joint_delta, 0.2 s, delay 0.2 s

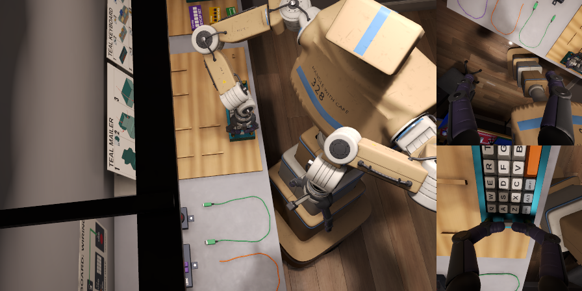R joints 69 34 -112 114 -66 -30 15, 249 -235 48, 0 -1 -100, -89 46 0, 10, tips 0 -15 130, 0 11 131. L joints 143 22 -112 99 -84 47 -110, 353 208 472, 0 0 -100, 0 -100 0, 126, tips 0 75 146, 0 -74 147. Torso joints 622. Base. Camera 721 395 1633, -21 -37 -91, -83 56 -3

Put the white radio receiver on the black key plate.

R501500500501500500500507t500496500i500505500 B500500500
